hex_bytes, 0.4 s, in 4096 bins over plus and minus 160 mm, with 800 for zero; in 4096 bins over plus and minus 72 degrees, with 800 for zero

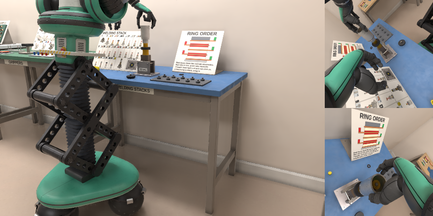R -101 3 1673, 0 100 0, 100 1 5, 62, tips 15 8 124, 23 85 126, 6 85 125, -10 40 65, -21 40 59. L -323 9 1819, 0 100 0, -79 0 61, 36, tips 15 -21 124, 24 -73 126, 6 -72 125, -10 -40 66, -21 -39 60. Base. Camera 1049, 0 30 95, 100 1 0

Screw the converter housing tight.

8137E080780A7FB30F5BB8008008008008008008008008008008008008008008008008008008008008009FE800800800800800800800800800800800800800800800800800800
